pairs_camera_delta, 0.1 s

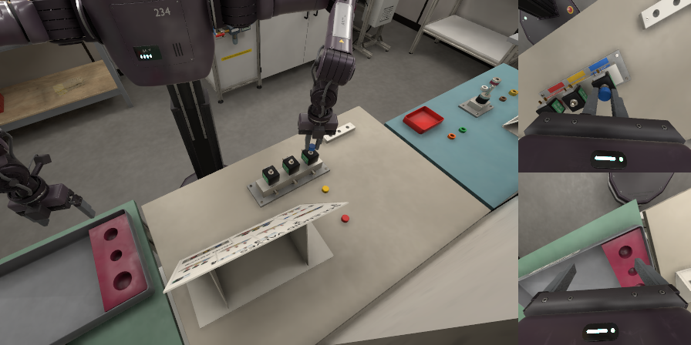R -517 121 686, 1 58 81, 98 -16 10, 110. L 176 -90 843, 1 58 81, 100 2 -3, 23. Base. Camera 1620, -2 -58 -81

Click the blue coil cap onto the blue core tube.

R: position x=+0 y=+0 z=+0 | L: position x=-1 y=+1 z=+1 rotation rx=+0.1 ry=+0.4 rz=-0.3 grip=-22 | base forward=+0 left=+0 turn_left=+0.0
